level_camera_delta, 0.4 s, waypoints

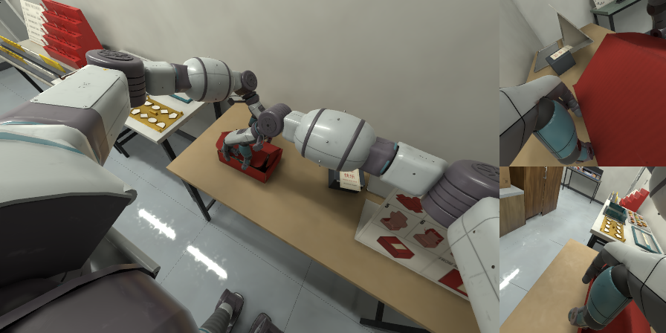R -53 587 438, -9 98 -15, -86 0 51, 35, tips 24 20 154, 22 96 155, 9 54 93. L 50 649 619, -7 99 -11, -86 0 51, 36, tips 20 -20 153, 21 -97 154, 8 -54 93. Base. Camera 720, 0 82 58, 100 0 0

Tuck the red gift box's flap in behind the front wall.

R513543520515500491499t496500499i500501500m500500500 L499500499500500500499t503500500i501501500m500500500 B500500500
